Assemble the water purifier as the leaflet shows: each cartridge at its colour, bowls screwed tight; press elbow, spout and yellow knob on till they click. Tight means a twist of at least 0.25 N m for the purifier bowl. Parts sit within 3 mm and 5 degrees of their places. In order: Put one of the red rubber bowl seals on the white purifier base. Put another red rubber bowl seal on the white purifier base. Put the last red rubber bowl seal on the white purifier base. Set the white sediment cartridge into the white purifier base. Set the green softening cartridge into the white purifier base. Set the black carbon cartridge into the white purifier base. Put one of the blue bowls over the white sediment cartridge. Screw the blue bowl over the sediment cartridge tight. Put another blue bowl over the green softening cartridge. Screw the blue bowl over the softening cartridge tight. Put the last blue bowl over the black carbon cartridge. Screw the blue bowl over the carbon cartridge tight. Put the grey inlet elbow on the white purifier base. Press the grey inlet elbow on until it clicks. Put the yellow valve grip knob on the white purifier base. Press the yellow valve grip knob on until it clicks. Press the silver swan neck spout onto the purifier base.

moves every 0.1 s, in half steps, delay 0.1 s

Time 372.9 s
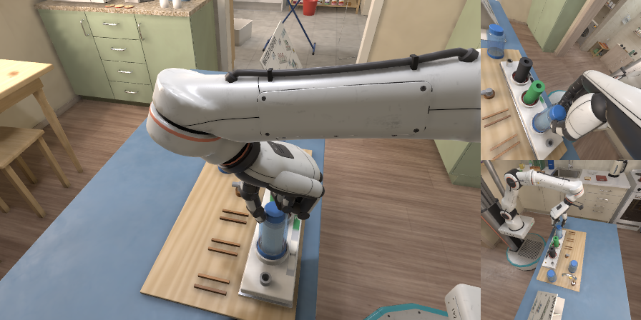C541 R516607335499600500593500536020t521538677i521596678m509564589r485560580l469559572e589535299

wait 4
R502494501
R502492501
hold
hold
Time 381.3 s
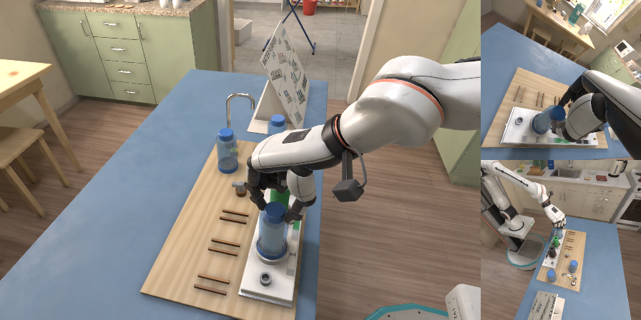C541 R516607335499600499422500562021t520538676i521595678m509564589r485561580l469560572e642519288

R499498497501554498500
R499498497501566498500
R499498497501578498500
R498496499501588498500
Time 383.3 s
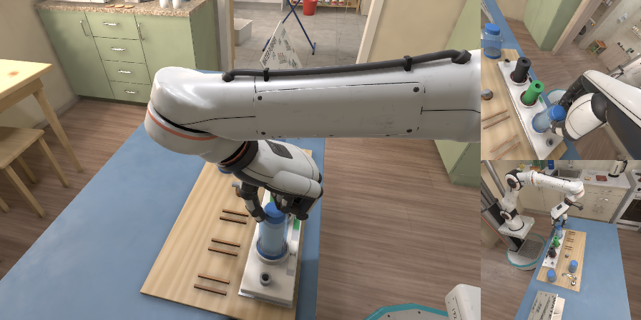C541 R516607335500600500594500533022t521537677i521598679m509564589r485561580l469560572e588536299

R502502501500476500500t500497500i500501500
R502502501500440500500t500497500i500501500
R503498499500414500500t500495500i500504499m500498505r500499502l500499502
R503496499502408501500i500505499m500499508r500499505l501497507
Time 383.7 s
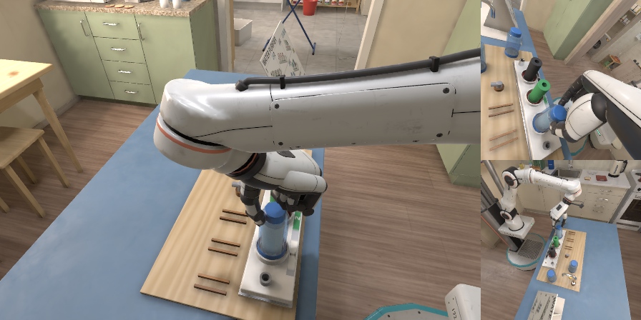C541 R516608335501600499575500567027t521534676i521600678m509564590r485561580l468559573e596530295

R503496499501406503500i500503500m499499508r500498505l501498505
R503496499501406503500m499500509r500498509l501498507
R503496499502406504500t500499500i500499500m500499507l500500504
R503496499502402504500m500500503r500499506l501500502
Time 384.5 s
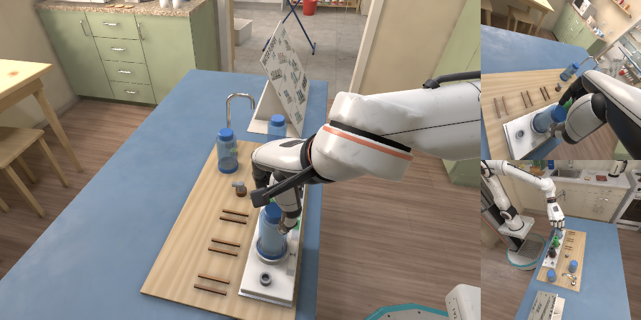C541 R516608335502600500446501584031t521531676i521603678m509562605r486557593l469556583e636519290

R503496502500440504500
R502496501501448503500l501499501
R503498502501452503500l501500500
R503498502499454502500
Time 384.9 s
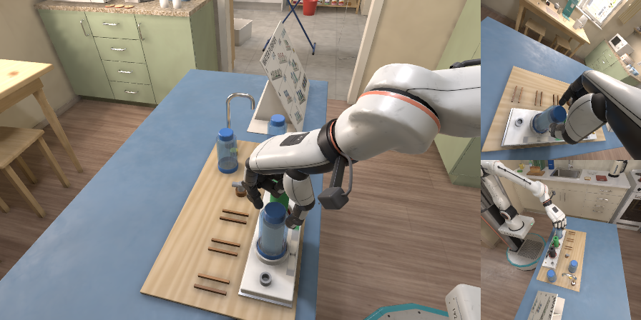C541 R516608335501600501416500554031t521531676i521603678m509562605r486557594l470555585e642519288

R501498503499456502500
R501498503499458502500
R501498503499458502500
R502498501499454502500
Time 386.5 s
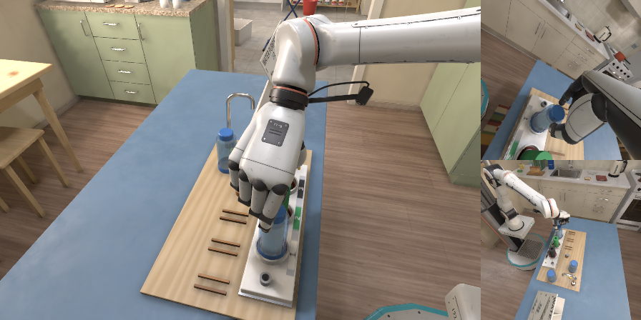C541 R516608335498600501462500408031t521531676i521603678m509562605r486557594l470555585e609527310

R503498499
hold
Rt500505500i500494500
hold
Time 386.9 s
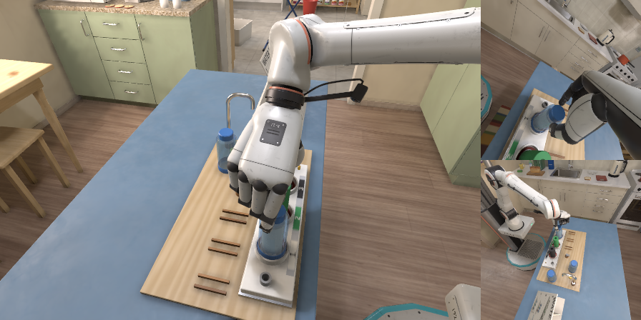C541 R516608335500600500462500407029t521532676i521602678m509562605r486557594l470555585e608527310

Ri500494500
Rt500503500i500494500
Rt500499500i500494500
Ri500497500
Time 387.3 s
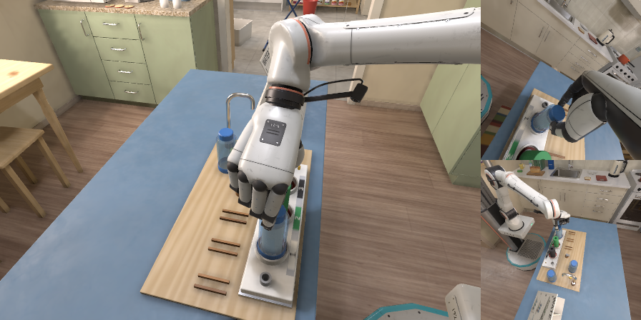C541 R516608335500600500462500407023t521534677i522595679m509562605r486557594l470555585e608527310

Rt500504499i500495498r500500499l500500499
Rt501510498i501490497m500500496r500500496l501501497
Rt501513498i501487497r500500496l501501496
Rm500500495r500500496l501501496
R503498499500518500500i502488497m500500495r500500496l501501497
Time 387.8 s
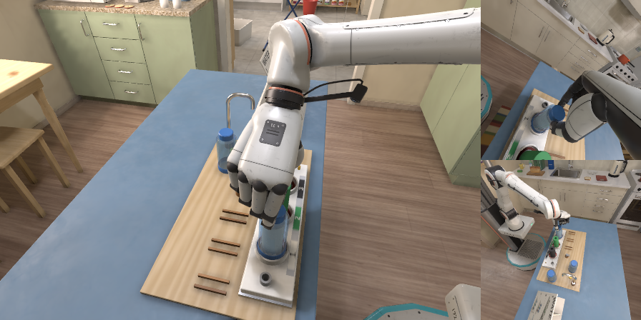C541 R516608335500600500462500407020t521536676i521594678m509562601r486557589l470557580e608527310

R503498499500554500500r500501496l501501497
R503498499500580500500m500500496r500501496l500501497
R504498500501588503500m500500496r500501496l500501497
R503498499501586503500
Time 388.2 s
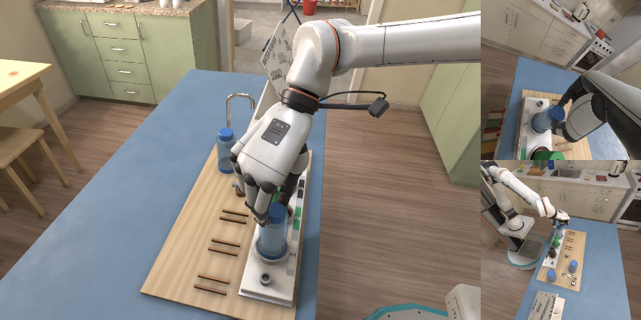C541 R516608335502600499421501438020t520536676i522594678m509562595r486558584l470558576e621522302

R504498498502576504500t503512497m500500496r500501496l500501497
R504496498502568504500
R504496498502564504500m500501497r499501497l500501498
R502498497502558504500
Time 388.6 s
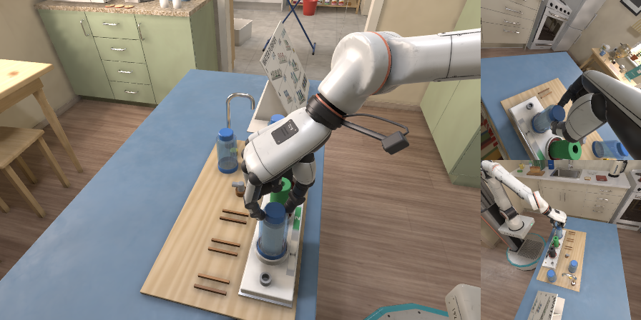C541 R516608336501600499401501488021t520536676i522594678m509563591r486559580l469559573e634519292

R502498497501552503500t504511498m500502498r499502499l500500499
R502496497502548501500
R502496497502546501500
R502496497502544501500
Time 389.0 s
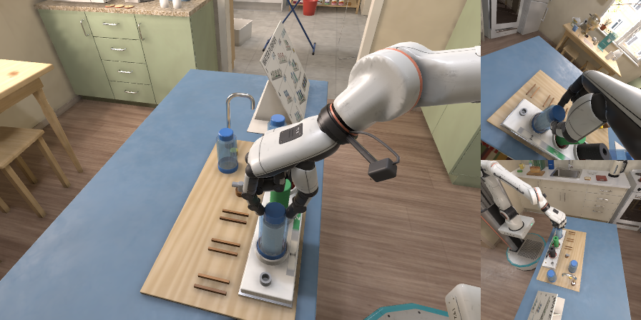C541 R516608336500600499403501525022t520536676i522594678m509565589r485561580l468559572e640519289

R500496496502542501500
R500496496502542501500
R500496496502544501500
R500498496501548498500
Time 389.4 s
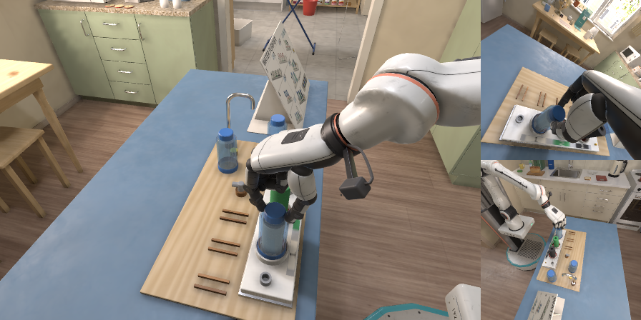C541 R516608336500600499417500555022t520536676i522594678m509565589r485561580l468559572e642519288

R500498496501550498500
R498496496500554500500
R498496496500568500500
R498496496501578498500
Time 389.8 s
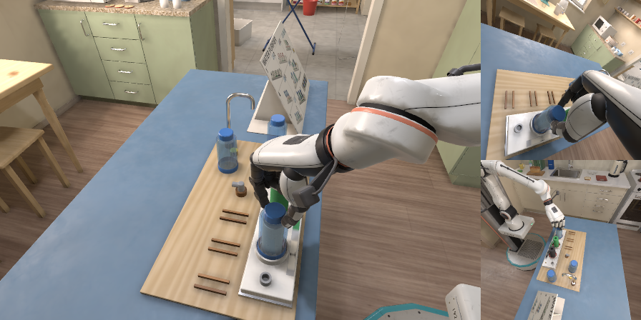C541 R516608336499600499448501585021t519537676i522594678m509565589r485561580l468559572e637519289

R498496496501588498500
R498496496501594498500t505511498i501488497
R497496498499598497500
R497496498499596497500
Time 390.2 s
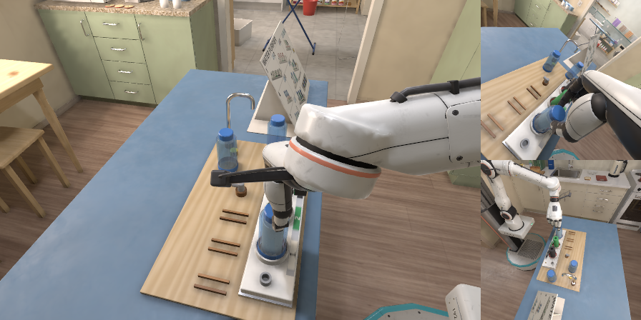C541 R517608336498600500516501599022t520536676i521594678m509565589r485561580l468559572e619522291

R497496498499594497500
R496496500498594496500
R496496500498592496500
R497496501498594499500
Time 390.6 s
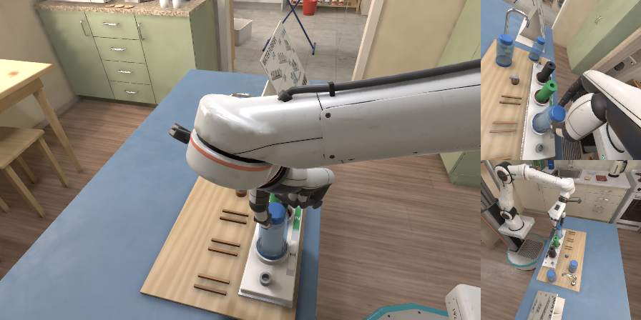C541 R516608335499600501576500564021t520537676i521595678m509565589r485561580l468559572e597530295

R497496501498574499500
R497496501498534499500
R499496502498508499500
hold
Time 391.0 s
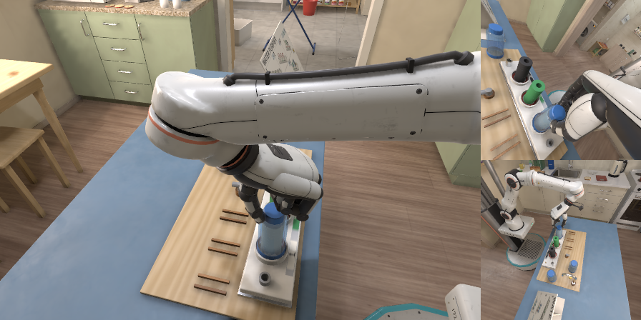C541 R516608335500600500593500536021t522538676i521596678m509565589r485561580l468559572e589536299

hold
R502496501500504500500t501505499i501493499
R502496501500506500500t500499500i500499500
R502498501500502500500i500501500
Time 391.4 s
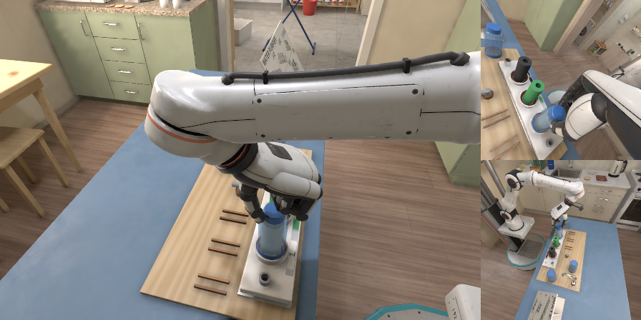C541 R516608335500600500594500534022t521537676i521596678m509565589r485561580l468559572e588536299

R502500501500490500500t500499500i500501500
R502500501500456500500t500498500i500502500
R502498501500424500500t500497500i500503500
R504496498501412503500t500494500i500505499m500498506r500500504l501498504
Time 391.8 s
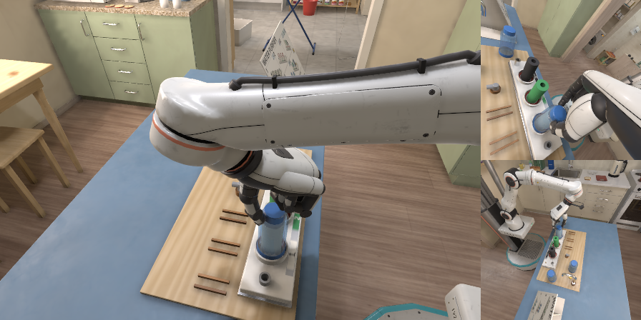C541 R516608336501600499579500561026t521535676i521599678m509565589r485561580l468559572e594532296

R504496498501410503500t500496500m500497510r500499506
R501496498502410501500m500497511r501495507l501497508
R501496498502410501500m500500509r500498507l501499505
R504496498501406503500m500500503r500499507l500500504
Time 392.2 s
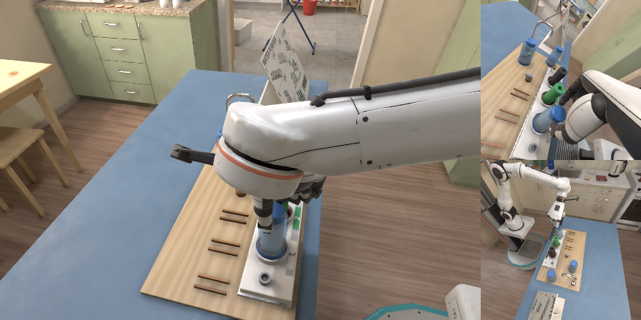C541 R516608335502600499522500597030t521531676i521603678m509561601r486557588l469556580e614523292

R505496499500404504500m499500503l501500502
R503496499500406504500m499500503r500500503l501500502
R503496499501406505500l501500502
R503496499501418505500i500499500r500500501l500500502
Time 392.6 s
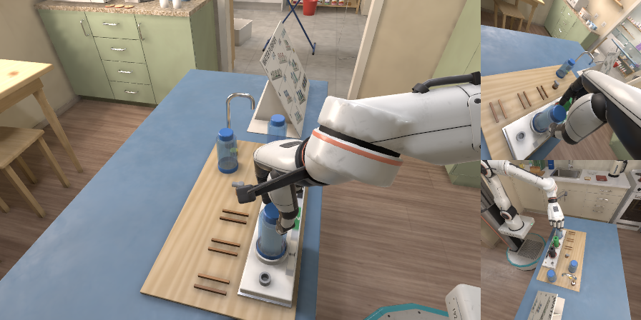C541 R516608335502600499452501588030t521531676i521604678m509561605r486557593l470556583e634519290

R504496500500436504500m500501501l500499502
R503498502501444503500
R502496501501450503500
R502496501500454504500
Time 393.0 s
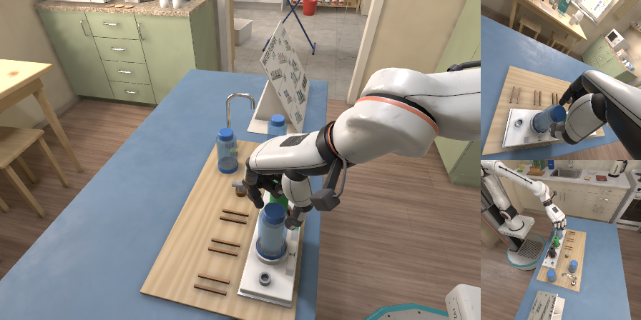C541 R516608335502600500418501558031t521531676i521604678m509561605r486557594l469555585e641519288

R502496501498456503500
R503498502499458502500
R501500503499458502500
R502500501499456502500
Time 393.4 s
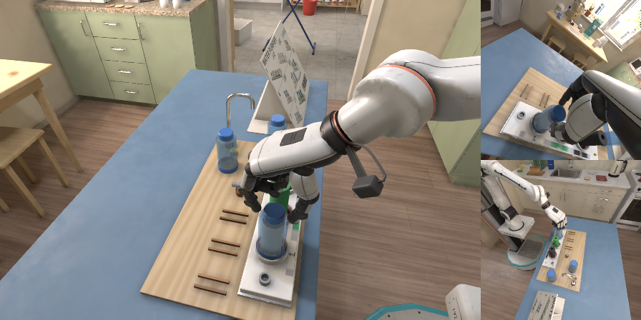C541 R516608335501600501404500528031t521531676i521604678m509562605r486557594l469555585e641519288

R502498501499454502500
R502498501497454501500
R500500500497450501500
R499498502497446501500
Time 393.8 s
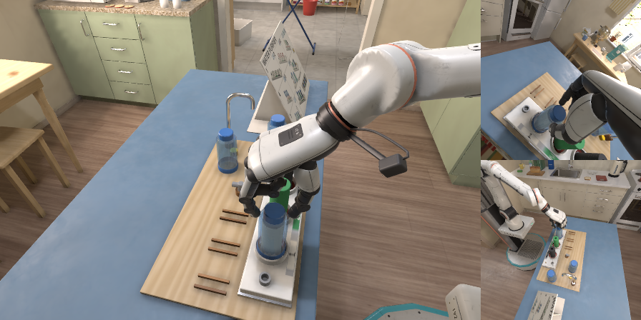C541 R516608335500600501400500492031t521531676i521604678m509562605r486557594l469555585e636519291

R500498500498440499500
R500500500498432499500
R500500500498426499500
R502500501498418499500
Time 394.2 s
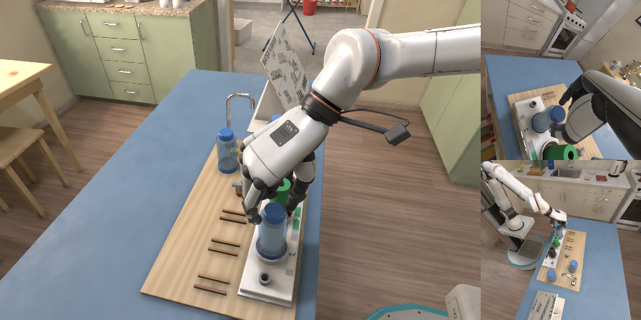C541 R516608335499600501417500444031t521531676i521604678m509562605r486557594l469555585e624521299

R502500501498414499500
R500500500498410496500
R500500500499410495500
R500500500498432496500
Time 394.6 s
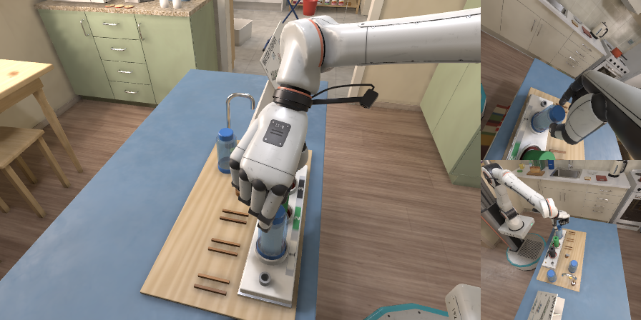C541 R516608335498600501470501405031t521531676i521604678m509562605r486557594l469555585e608528310

R500500500498470496500
R501500498498492496500
hold
hold
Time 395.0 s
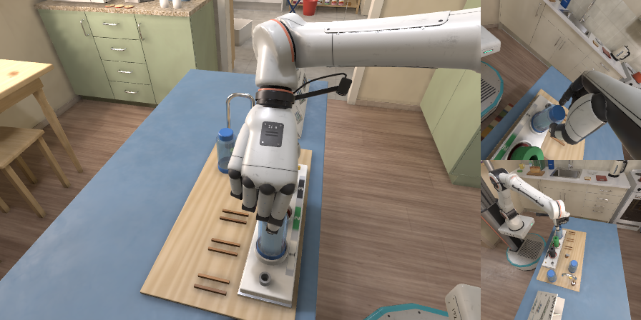C541 R516608335499600500483500401031t521531676i521604678m509562605r486557594l469555585e603530313

Rt500504500i500496500
hold
Rt500504500i500496500
Rt500503500i500496500
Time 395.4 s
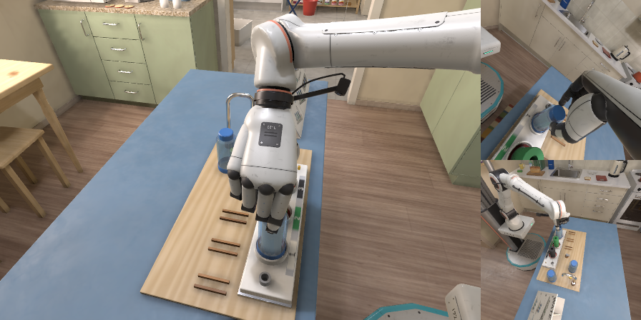C541 R516608335499600500483500401025t521535676i521601678m509562605r486557594l469555585e603531313

Rt500503500i500496500
Rt500503500i500496500
Rt500498500i500496500
Ri500496500
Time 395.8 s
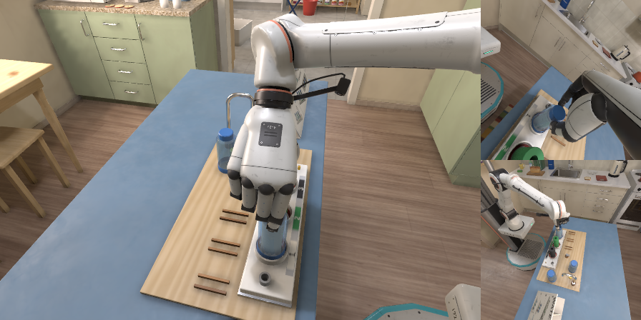C541 R516608335499600500483500401023t521534676i522596678m509562605r486557594l469555585e603531313

Rt500501500i499500500
Rt501509498i501493498m500500498r500500498l501500498
Rt502517496i502485496m500499495r500500496l501501496
Rt502521495i503480495r500500496
R503496499500520500500m500500495r500500496l501501496
R503496499500558500500m500500495r500500496l501501497
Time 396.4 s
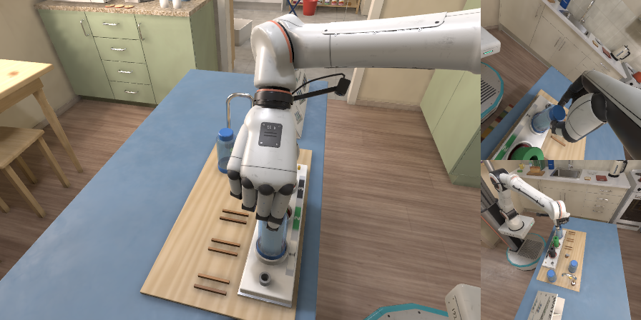C541 R516608335500600500481500402019t521538676i522594678m509561601r486557590l470556581e604530312

R503498499500584500500m500500496r500501496l501501497
R504498500499592502500m500500496r500501496l500501497
R503496499501590503500t503520495m500500496r500501496l500501497
R504496498502584504500m500500496r500501496l500501497
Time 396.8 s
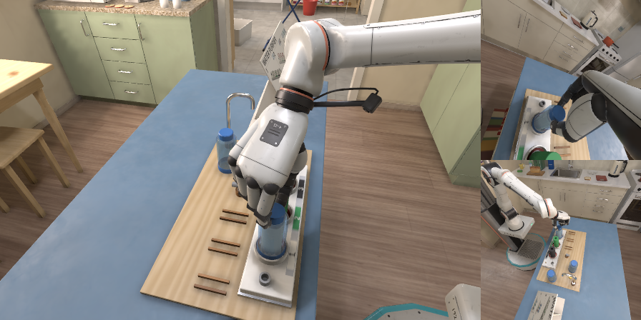C541 R516608335502600499429500430019t520538676i522594678m509561595r486558585l470558576e620522303

R504496498502580504500m500501496r500501496l500501497
R504496498502570504500
R504496498502562504500t504520495m500502498r499502498l500501498
R504496498502558504500
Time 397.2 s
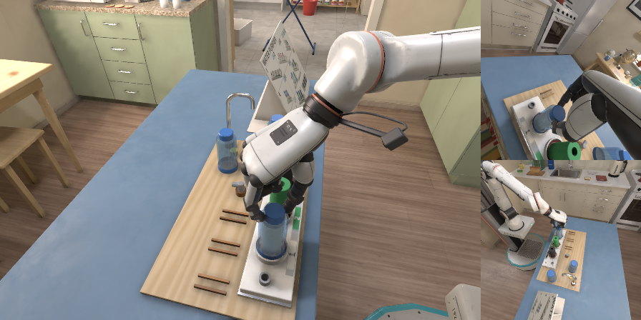C541 R516608335501600499402501480019t520538676i522594678m509562590r486559580l469559573e633519293

R504496498502552501500
R502496497502548501500
R501496498502546501500
R501496498502544501500
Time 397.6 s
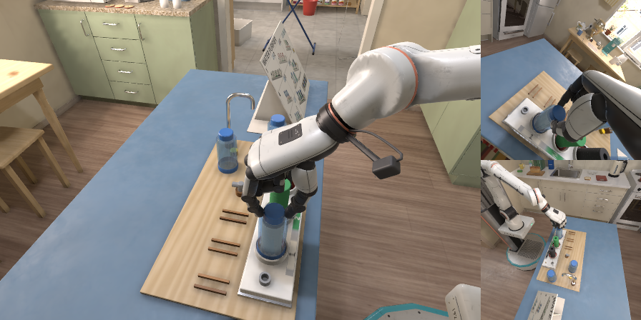C541 R516608336500600499402500519020t520538676i522595678m509563589r486560580l469560572e640519289

R502496497502542501500
R502496497502544501500
R499496497501544498500t505519495r500501499
R499496497501546498500
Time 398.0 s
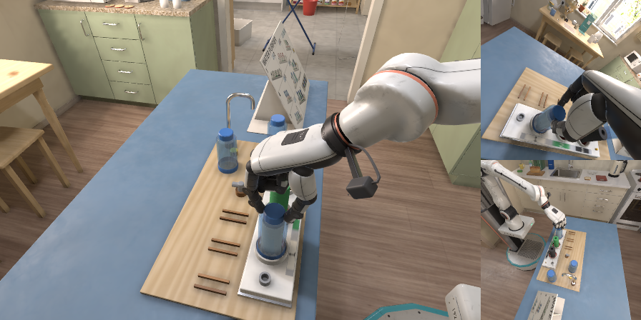C541 R516608335499600499413500550019t520538676i522595678m509563589r486560580l469560572e642519288

R499496497501550498500
R499496497500556500500
R499496497500560500500
R499496497501568498500
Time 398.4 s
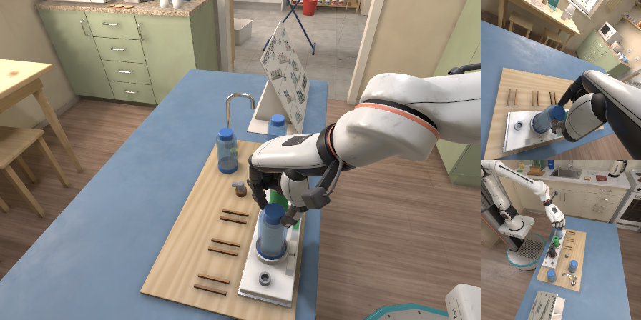C541 R516608335499600499440500580020t521538676i522595678m509563589r486561579l469560572e638519289

R498496499501584498500
R498496499501586498500
R497496498499562497500
R498496499499538497500
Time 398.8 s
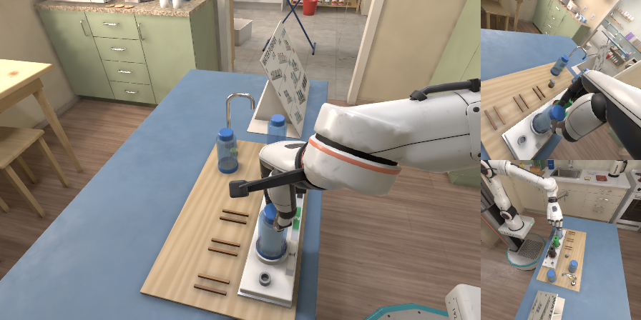C541 R516608335498600500494500600020t521538676i522595678m509563589r486561579l469560572e624521291

R498496499499528497500
R498496499499526497500
R498496499498526499500
R498496499500528500500
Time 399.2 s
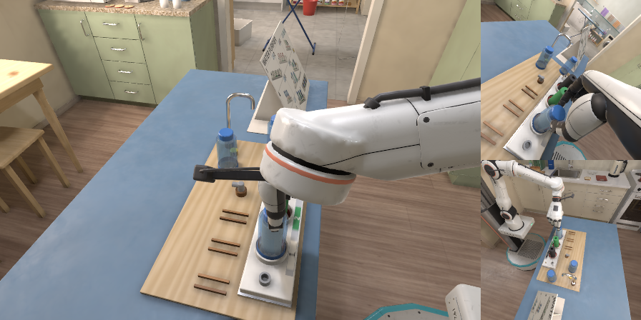C541 R516608335500600500516500599020t521538676i522595678m509563589r486561579l469560572e617522291

R500496500500528500500
R500496500498528499500t506519495
R500494500498528499500
R500496500498528499500
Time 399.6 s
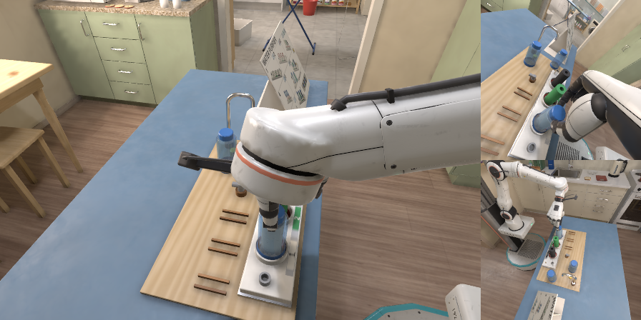C541 R516608335500600500536500593019t519538676i523595678m509563589r486561579l469560572e610524292

R500496500500530500500t509519495i501481494
R500496500500530500500
R501496498497530501500
R503494499497530501500t513519496
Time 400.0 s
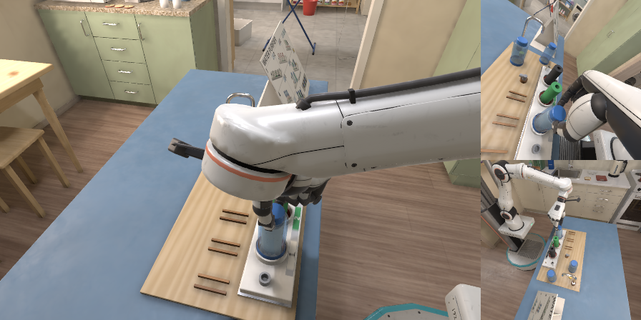C541 R516609335500600501554499584019t516539676i523595678m509563589r486561579l469560572e604527293

R503494499498530499500
R501494498500532500500t515520495
R500496500500532500500
R499496502499530502500
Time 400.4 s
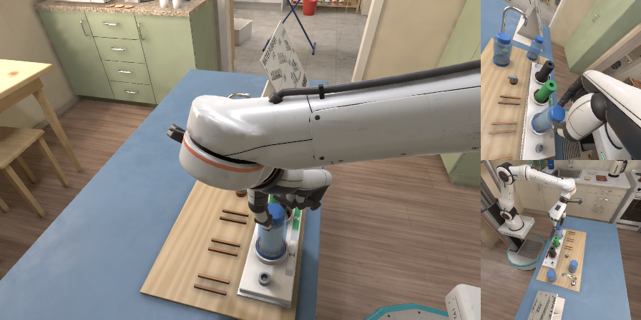C541 R516608335500600501570500571019t516538676i522594677m509563589r486561579l469560572e598529294

R499494502497530501500t516520495i501483495
R500494504500532500500
R499496506500532500500
R501496507500530500500i501487497
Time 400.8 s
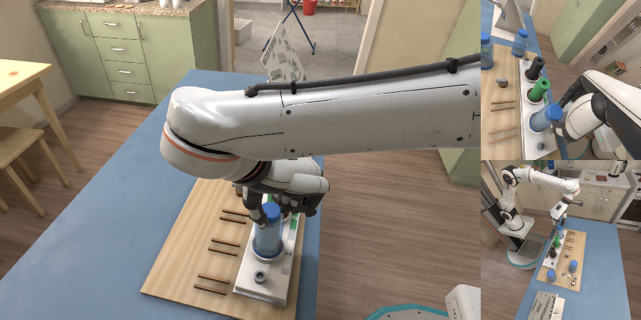C541 R516608334500600500584500555017t521538676i522590676m509563589r486561579l469560572e592533296

R502496508500530500500t509520494
R502496508499526502500i501490497m500501500
R503496511500516500500
R503494511t510520495
